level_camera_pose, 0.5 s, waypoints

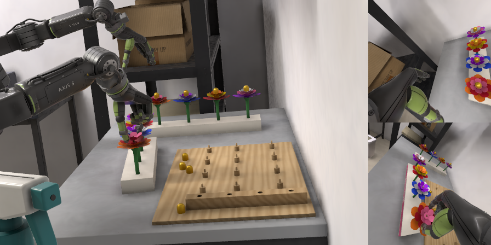R -162 340 1318, 1 100 1, 48 -1 88, 26, tips 15 18 124, 15 74 125, 6 44 73, -10 40 65, -21 39 59. L -185 247 1926, 0 100 0, -80 0 -60, 96, tips 15 12 123, 21 -106 124, 4 -106 125, -13 -107 122, -28 -104 102. Base. Camera 482, -2 24 97, 100 10 0
R460585579501600501548499588026t500500500i500500500m500500500r500500500l500500500 L454562731500600500420500440096t500500500i500500500m500500500r500500500l500500500 B500500500

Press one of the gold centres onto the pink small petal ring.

R460578580501600501548499588033t500495500i500506500m500500501r500500501l500500501
